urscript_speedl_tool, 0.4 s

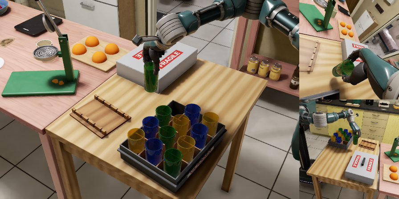R 7 647 972, -1 100 1, -38 -1 92, 45, tips 15 15 124, 23 76 125, 6 75 126, -10 42 57, -22 42 51. Camera 832, 0 63 77, 100 0 0

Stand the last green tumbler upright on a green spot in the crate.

speedl(in_tool([-0.084, -0.203, -0.045, 0.02, 0.00, 0.52]), a=5)
rq_move(175)
set_thumb([0.000, 0.000, 0.000])
set_index([0.000, 0.000, 0.000])
set_middle([0.000, 0.000, 0.000])
set_ring([-0.002, 0.003, -0.003])
set_little([0.000, 0.000, 0.000])
